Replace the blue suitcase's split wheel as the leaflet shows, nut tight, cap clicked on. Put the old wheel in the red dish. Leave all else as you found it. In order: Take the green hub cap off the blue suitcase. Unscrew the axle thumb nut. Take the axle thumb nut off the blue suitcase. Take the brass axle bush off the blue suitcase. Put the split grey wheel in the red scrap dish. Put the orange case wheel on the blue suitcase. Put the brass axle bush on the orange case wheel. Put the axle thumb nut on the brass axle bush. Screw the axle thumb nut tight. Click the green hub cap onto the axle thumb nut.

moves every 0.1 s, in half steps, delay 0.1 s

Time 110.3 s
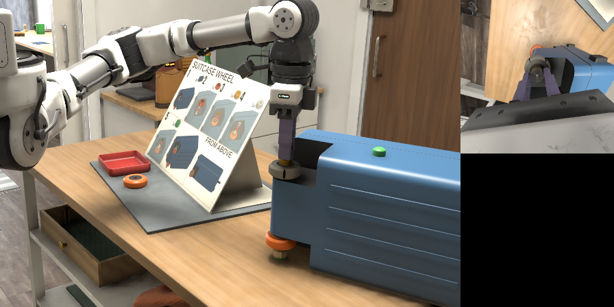C519 R527580479500600499527501596025e451544522

hold
R500500500500496500500
R498500499500464500500e492474497
R498498499500422500500e481442492
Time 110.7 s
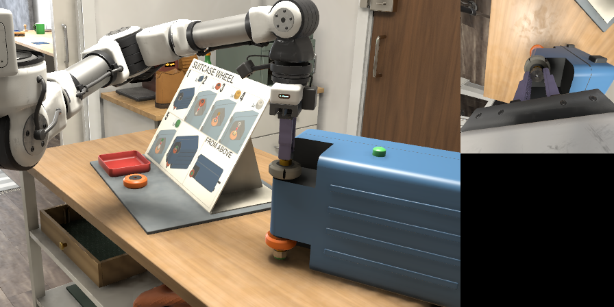C519 R527580479500600500516500599025e450542522

R498498499499398502500
R498498499499392502500
R498498499499392502500
R498498499499392502500e493478496
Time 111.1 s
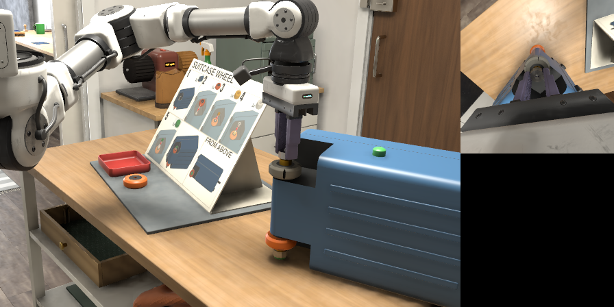C519 R527580479500600500441500581025e447532520

R498498499499392502500
R498498499499392502500
R498498499499392502500e494480494
R498498499500392500500e502504501
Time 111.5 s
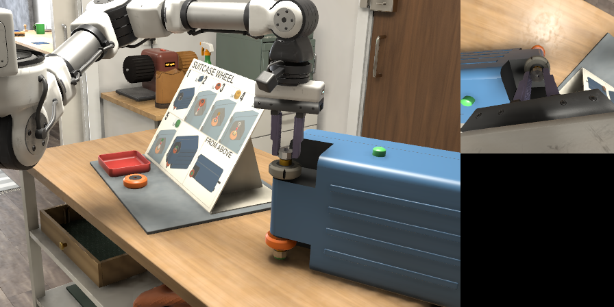C519 R527580479500600500401500513025e446527519

R498498499500394500500e502504501
R498498499499394502500e501498498
R498498499499392502500e503502499
R498498499499392502500e502504501
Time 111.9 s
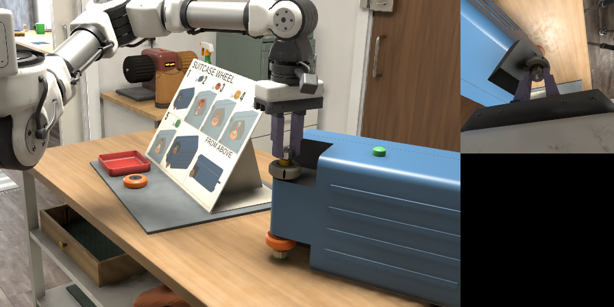C519 R527580479500600500423500437025e446528519

R498498499499392502500e503508502
R498498499499392502500
R498498499499392502500e502504501
R498498499499392502500
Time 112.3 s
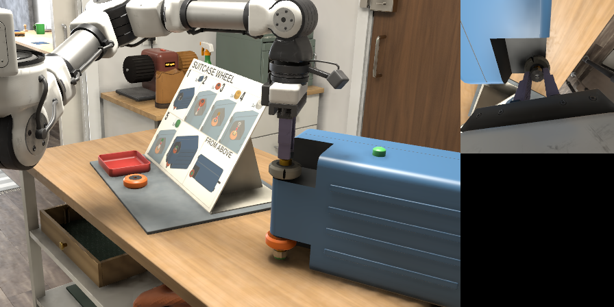C519 R527580479500600500493500400025e446528519

R498498499499392502500e502504501
R498498499499392502500e502504501
R500498500499394502500e500500500
R500498500499394502500e502504501
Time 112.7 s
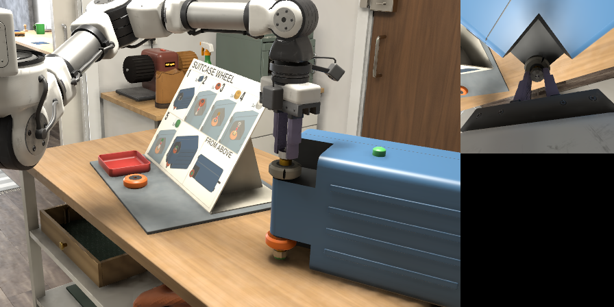C519 R527580479500600500568500426025e446528519

R500498500500392500500
R498498499500392500500e499502502
R498498499499392502500
R498498499499392502500e502506501
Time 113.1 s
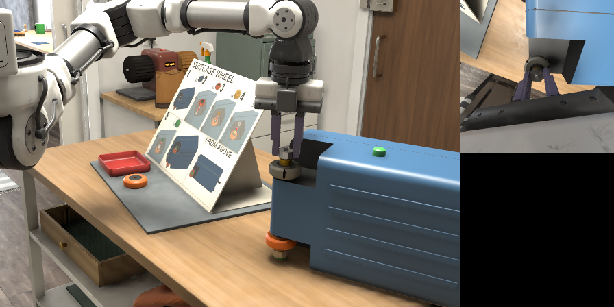C519 R527580479500600500600500499025e446527519

R498498499500392500500e502506501
R498498499499396502500
R498498499499430502500
R498498499500472500500
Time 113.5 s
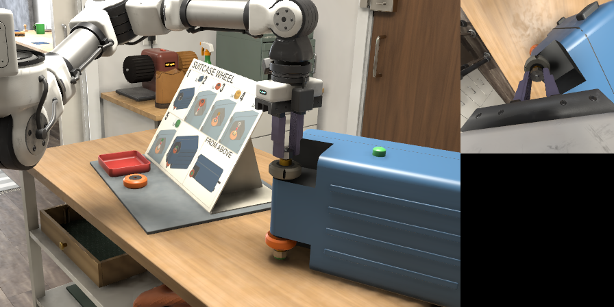C519 R527580479500600500577500564025e445525518

hold
hold
R498498499499500502510
R498498499499500502509
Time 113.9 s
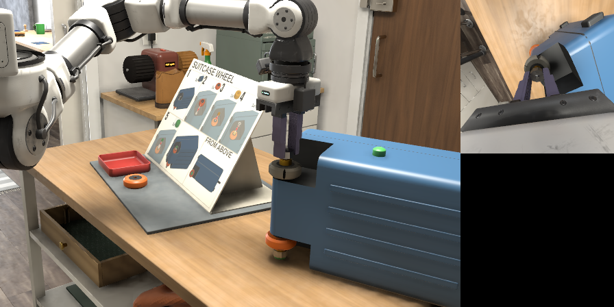C519 R527580479500600499575500566025e445525518

hold
hold
hold
hold
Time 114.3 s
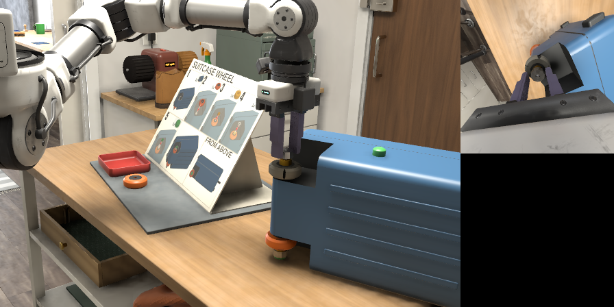C519 R527580479500600499575501566034e445525518

R502500501500504500500
R500500500500538500500
R500500500501580498500
R500502500501602498500e508540513
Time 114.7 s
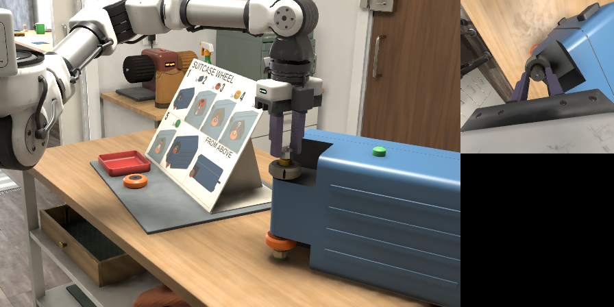C519 R527580479500600500591500541034e446528519

R500502500500606500500
R500500500500608500500
R500500500501608498500
R500500500501608498500
